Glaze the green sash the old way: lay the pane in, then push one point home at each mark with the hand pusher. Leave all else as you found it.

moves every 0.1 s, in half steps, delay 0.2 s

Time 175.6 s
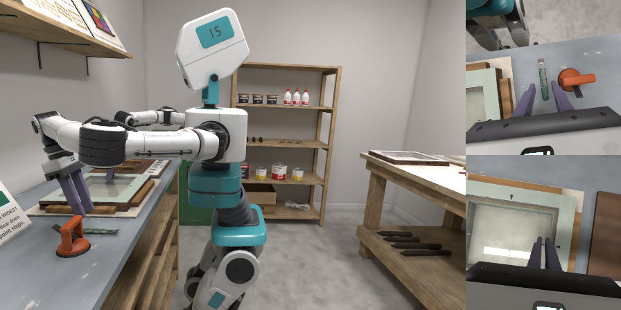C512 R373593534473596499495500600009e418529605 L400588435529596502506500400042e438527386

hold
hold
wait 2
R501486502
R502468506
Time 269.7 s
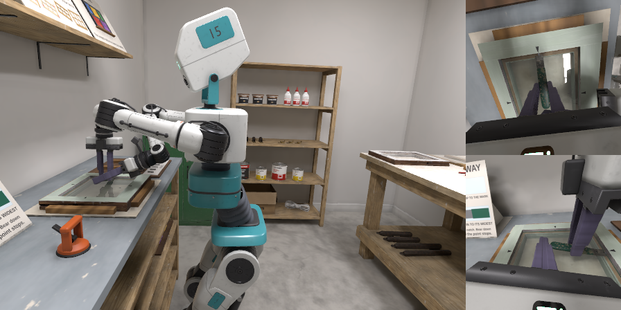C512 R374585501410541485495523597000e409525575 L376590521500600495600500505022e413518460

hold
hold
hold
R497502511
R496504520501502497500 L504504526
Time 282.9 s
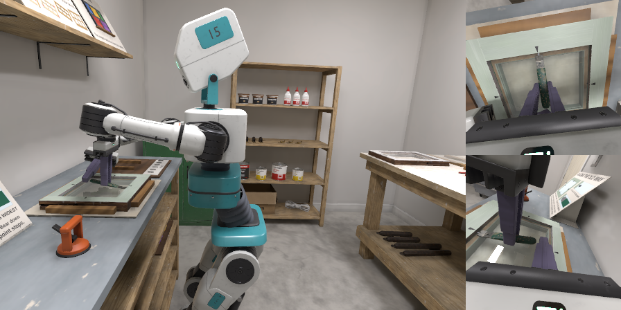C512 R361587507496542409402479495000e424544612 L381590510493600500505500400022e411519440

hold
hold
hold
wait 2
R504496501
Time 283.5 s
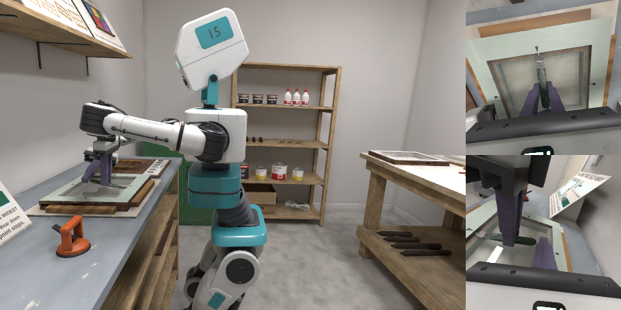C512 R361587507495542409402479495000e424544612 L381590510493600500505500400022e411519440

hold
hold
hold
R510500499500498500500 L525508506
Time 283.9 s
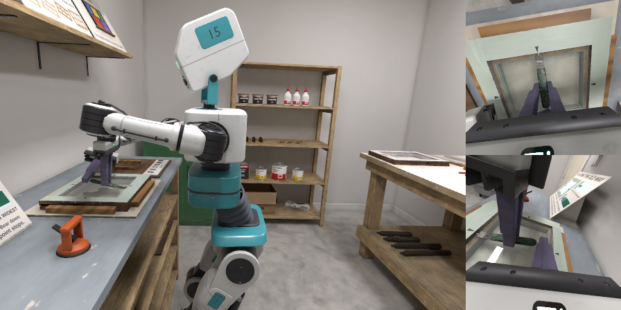C512 R361586507495542409402479495000e424544613 L381590510493600500505500400022e411519440

R518502498 L527508506
R521504499502498499500
R518504498501496497500 L527508506
R520506498 L521506506
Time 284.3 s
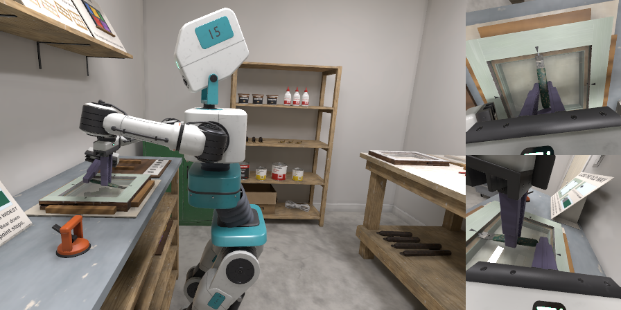C512 R363587507496542409402479495000e424544614 L381591511493600500505500400022e411519440

R518506498499496498500 L519506506
R525508498501494497500 L519504506502502493500
R528508497 L521504506
R528508497501494496500
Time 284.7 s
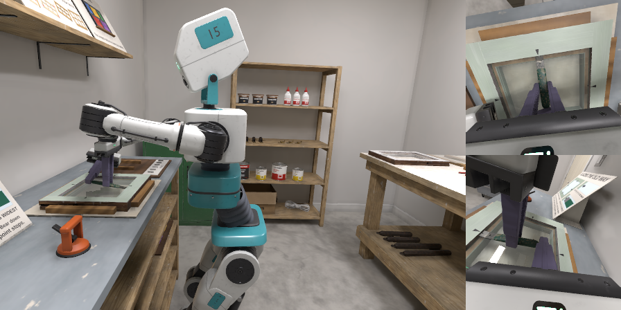C512 R365588506497542409402479493000e425545614 L382591511495600499504499400022e411520440

hold
hold
hold
R518500498501496497500
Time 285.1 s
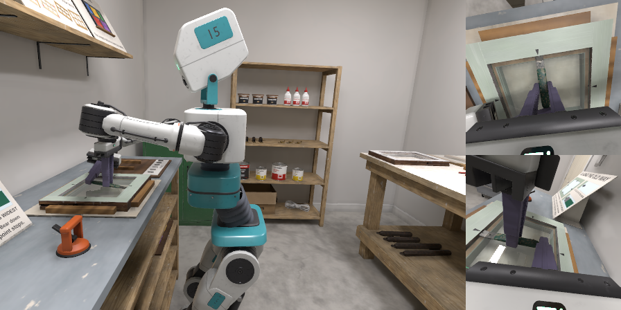C512 R365588507497542409402479494000e425545614 L382591511495600500504500400022e411520440

R506496498500498500500 L518502505
R494490500500500500500 L509502503499500498500
R480486504500502500500 L498500501499502498500
R469478521499502503500 L492500501
R468472538 L487496500501500502500
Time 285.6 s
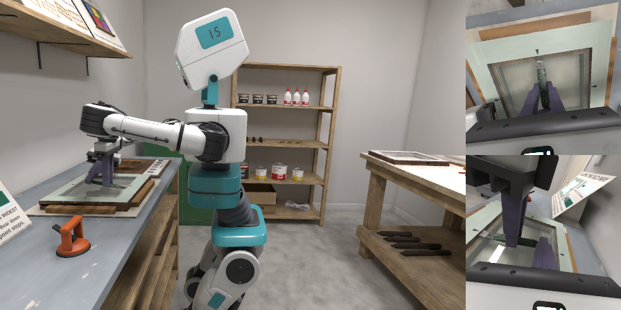C512 R364587507496542409402479495000e424544613 L382591511495600499504500400022e411520441

R479470553 L487490500501498508500
R495472556 L489486499499498517500
R502484537 L491486499500500519500
R502494512 L491486499499500517500e506476492
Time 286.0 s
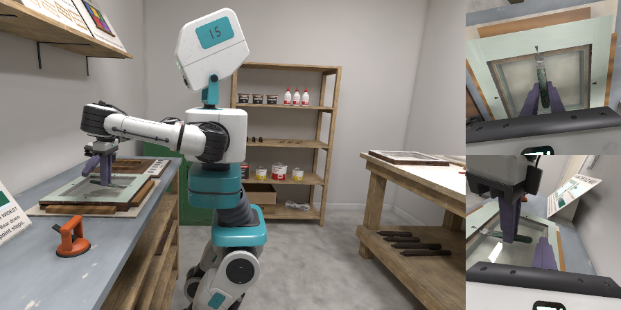C512 R358581516495542409403478495000e426542616 L380590511491600500504500400022e412519440

L493492498499500511500
hold
hold
hold
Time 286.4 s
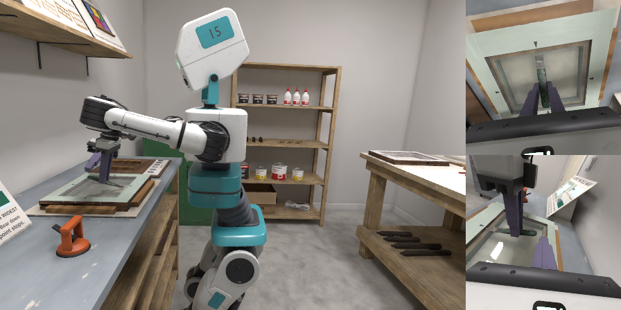C512 R358579519495542409403478495000e427542617 L378588510481598499504500400022e412515439

L500498500
hold
R497502499
hold
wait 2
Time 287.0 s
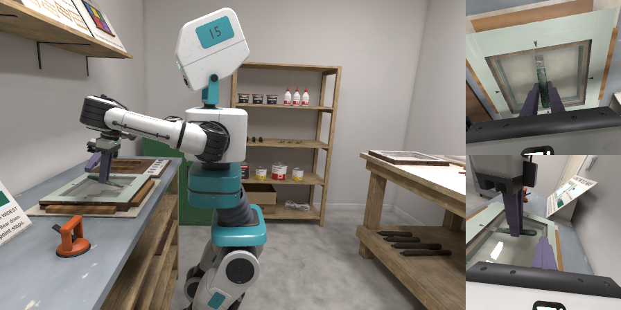C512 R358580519495542409403478495000e427542616 L378588510481598499504500400022e412515439

L503502501501498504500
L506506500500498506500
L506506500499498504500
L504504501
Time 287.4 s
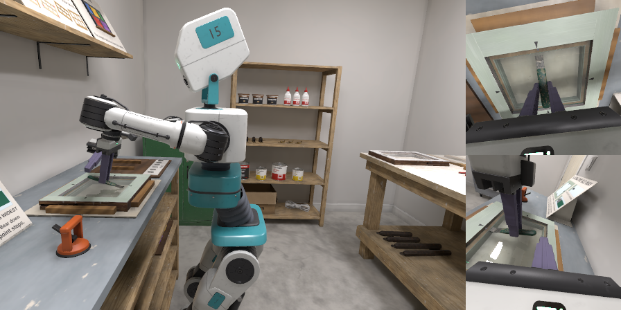C512 R358580519495542409403478495000e427542616 L379588510478598499505500400022e412515439

hold
hold
L502504499
hold
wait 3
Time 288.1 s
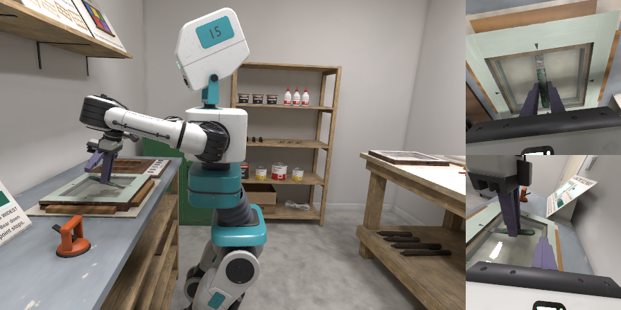C512 R358580519495542409403478495000e427542616 L379589510478598499506500400022e412515439

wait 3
L504504501
R501502497 L506504500
R506504481499500503500 L506502500
R513510462500498506500 L506502500
R515516455e490502489 L508502499
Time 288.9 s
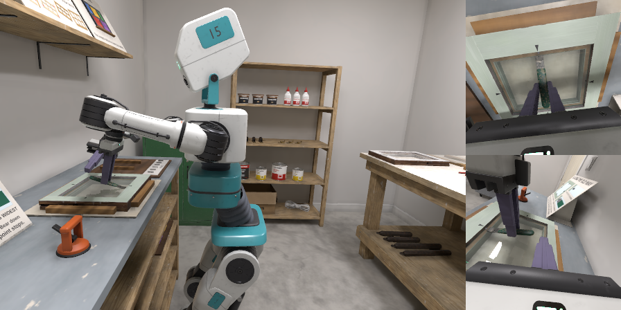C512 R359580517495541409403477495000e426543616 L380589511478598499506500400022e413515439

R514520458e492502490 L509504501
R512516467e492506490 L509506501499500498500
R510512478e496508493 L514506504501502496500
R504506488e499500498 L518508505500502494500
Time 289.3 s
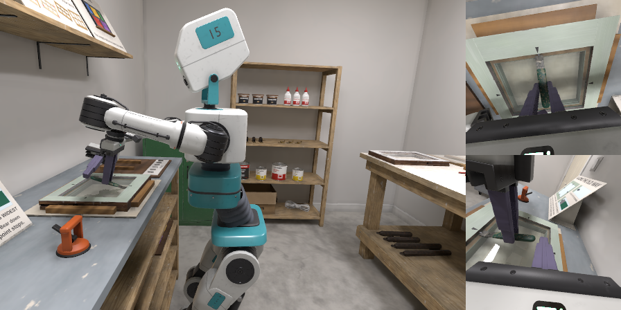C512 R362584508495541409403475494000e425544614 L381589510478598499506500400022e413515438

R503502495 L522508503
L525508505
R503498501
L523510505
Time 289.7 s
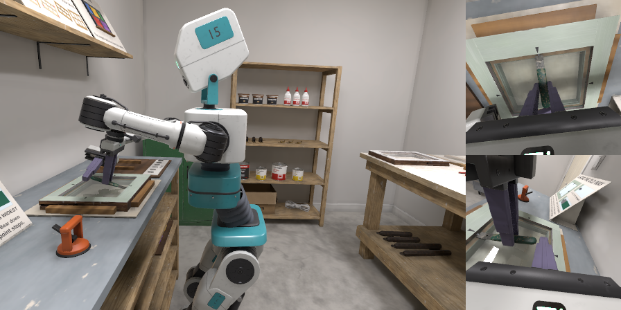C512 R362585506495541409403475494000e424544613 L381589510477597499506500400022e413515438

hold
hold
hold
R503498501
hold
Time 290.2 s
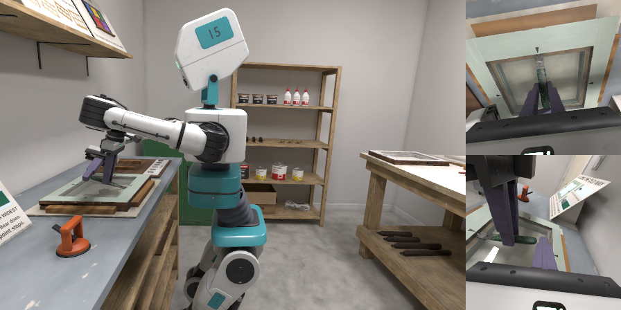C512 R362585506495541409403475494000e424544614 L381589511477597499506500400022e413515439

R504496501
hold
hold
hold
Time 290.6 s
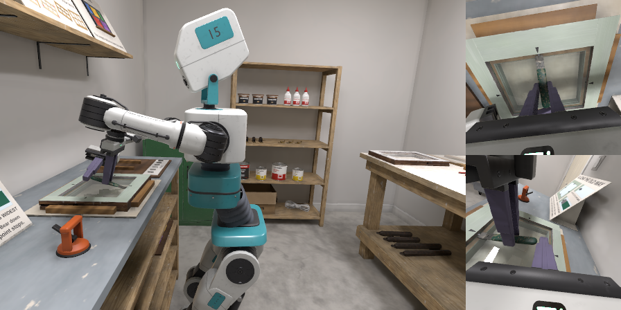C512 R362584507495541409403475494000e425543614 L381589511477597499506500400022e413515439

R510502499
R518506498500498500500
R519506500499496498500 L525510505
R521506499 L525510505501500491500
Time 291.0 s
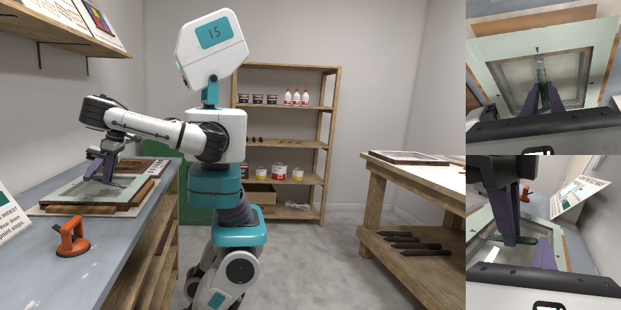C512 R364585506495541409403475494000e425544614 L381589511477597499506500400022e413515439

R525508498501494497500
R530508496
L524508503
R528508497
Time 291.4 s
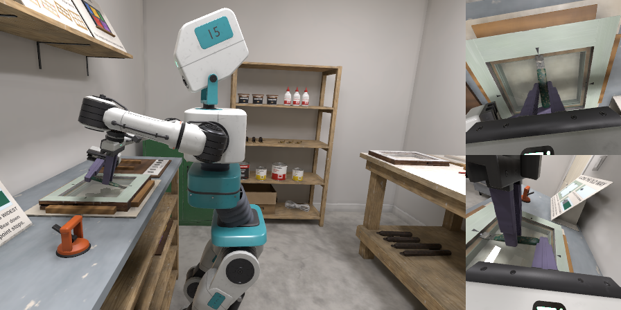C512 R364586507495541409403475494000e426544615 L382589511478598499506500400022e413515438

R528508497503492495500
hold
R528508495501492497500
hold
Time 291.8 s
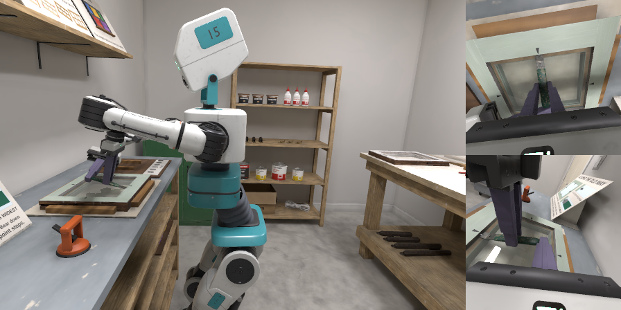C512 R364586507495541409403476494000e426544615 L382589511478598499506500400022e413515438

hold
R532510496
R537512496503490495500 L527508504
R541512495
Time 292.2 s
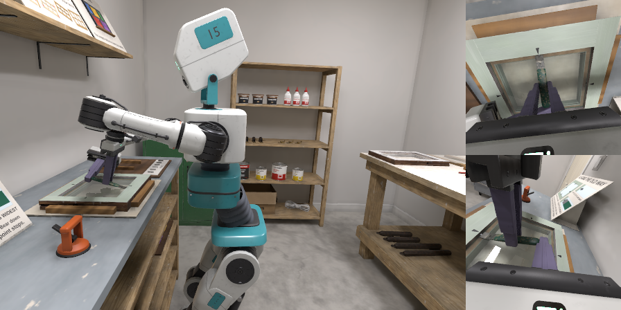C512 R364586507494541409403476495000e426544615 L382589511478598499506500400022e413515438

R542514495503488495500 L528506503
hold
hold
L527506504
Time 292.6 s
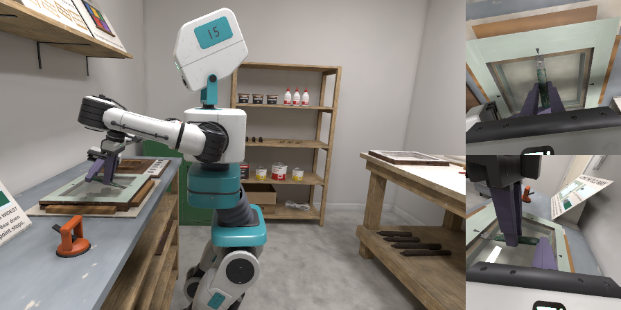C512 R365586507496541409403476494000e426544615 L382589511478598499506500400022e413515438

R542514495
R544516494503488495500
R546516493
hold
hold
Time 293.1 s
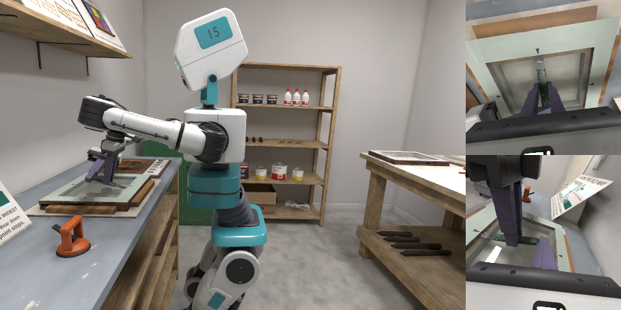C512 R365586507495541409403476494000e426545615 L382589511478598499506500400022e413515438

R534508495503490497500
R520502498502494499500 L524506503
R504494499503498501500 L511504503499500498500
R488488502501500502500 L496500501500500500500
R478482511 L490500501
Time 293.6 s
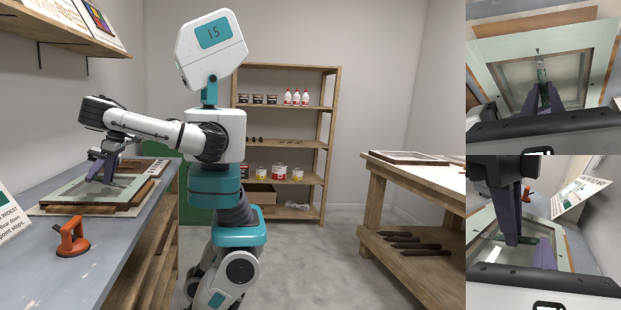C512 R364586507494541409403476495000e426544615 L382589511478597499506500400022e413515438

R473480526 L485498501
R481474544 L485496499
R491468562 L485496499499500498500
R498466572e525476532 L481496500499500496500
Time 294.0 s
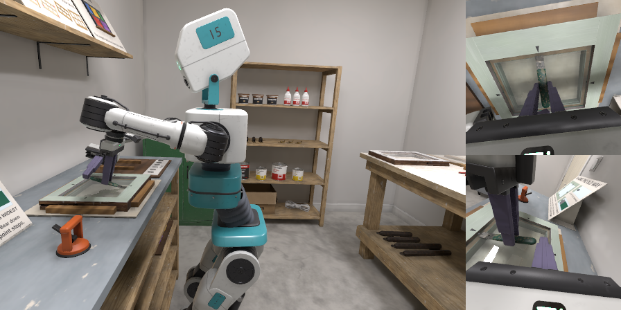C512 R360582511494541409403475495000e426543615 L380589511478598499506500400022e413516439

R503468573 L475496500501500496500
R505468572 L472496499501500496500
R506468570 L472496499501500496500
R504474558 L479498499501500496500
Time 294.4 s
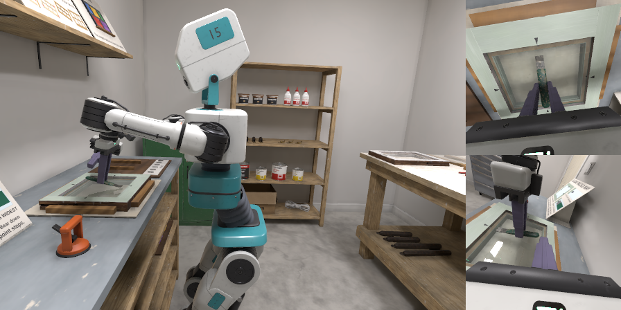C512 R360574526494541409403475495000e431539622 L375588510481598499506500400022e412517440

R504482543 L483498499
R501490523
R500496506 L497500499
hold
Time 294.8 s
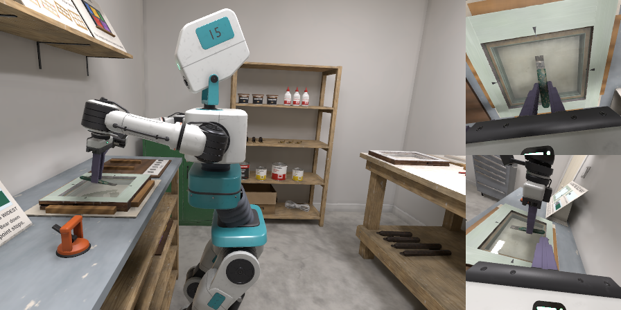C512 R360569538494541409403475495000e435537626 L370588510484599499506500400022e412518442

hold
hold
hold
R498502501
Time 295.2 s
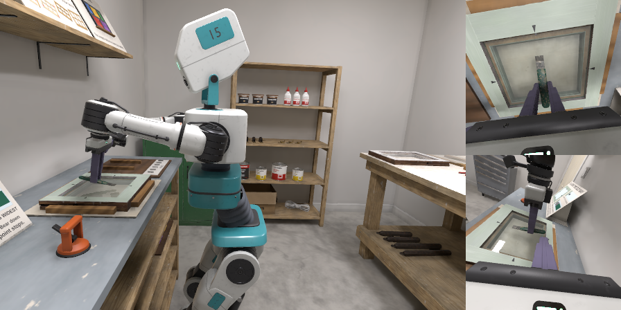C512 R360569538494541409403475495000e435537625 L370588510484599499506500400022e412518442

hold
R499502498
hold
R500500500
hold
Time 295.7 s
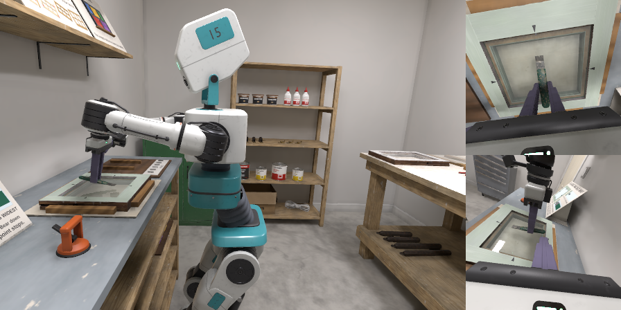C512 R360569538494541409403475495000e435538625 L370588510484599499506500400022e412518442

R501496504502504499540 L500486500
R508492510504508494540 L501462497
R512486517510514491540 L512456473499500496500
R516480524513520487540 L529472434500500494500
R519476527514524485540 L538488405501500491500
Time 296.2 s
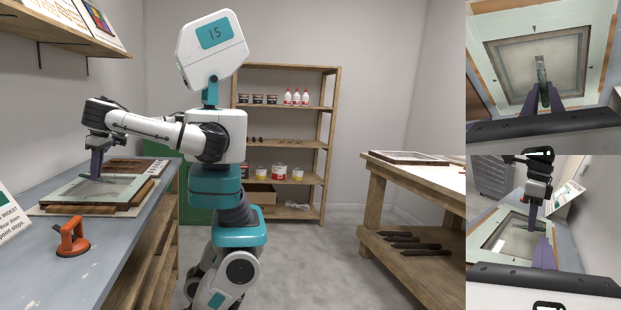C512 R361568540492544410402478498000e438535628 L371582509484599499506500400022e413515440

R521476527516524484540 L546494395501500489500e525494397
R521476527516524484527 L547498392498500488500e533496401
R520476529516524484500 L547498392498500488500e540502403
R520478529516522484500 L547500392499500490500e545510407
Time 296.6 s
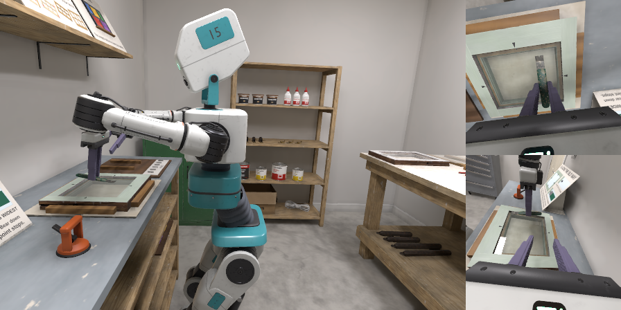C512 R365563545481555419402488514070e447528634 L380579489490599500506501400022e418514417

R522476529516522484500 L547498392501500489500e553510411
R519480527514522485500 L547498392500500487500e559512416
R516482522511516488500 L547498392498500488500e563512423
R511490513506510492500 L545500393499500490500e569516427
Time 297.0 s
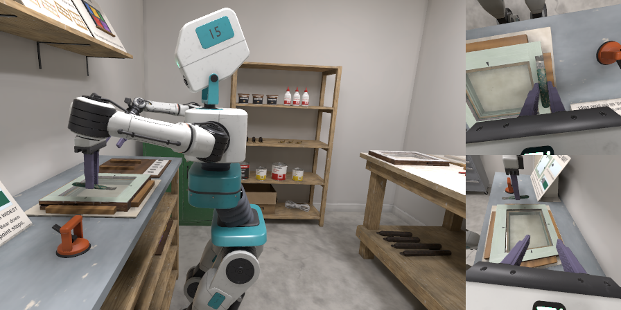C512 R370557552474566430405496531070e452523636 L390579465497600501506501400022e430516397

L545502393499500490500e573516434
L540520409499500490500e563522448
L527550441
L513568468
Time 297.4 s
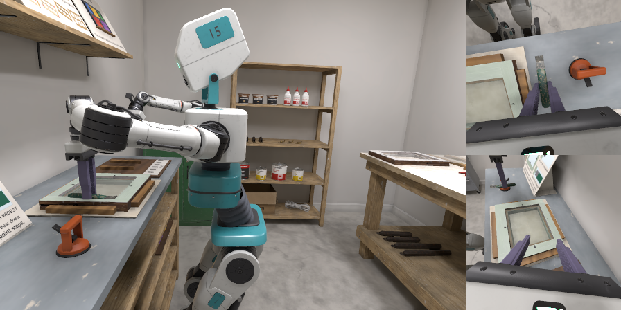C512 R372556554473570434407500537070e454522636 L400580442504600501506501400022e446520382

L504570488497502499500
L501550497
L500522500500500500500
hold
